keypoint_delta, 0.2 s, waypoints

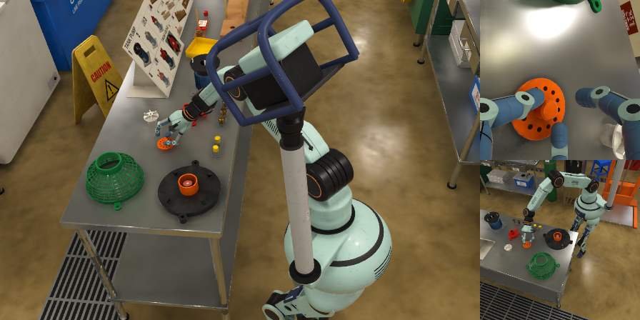R -364 1304 1391, -71 71 -1, -36 -35 86, 37, tips 0 -26 147, 22 13 147, -23 13 147. Base. Camera 2169, -4 72 69, 100 5 0

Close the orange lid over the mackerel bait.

R496509501500501496497497504t500501500i500500500m500500500 B500500500
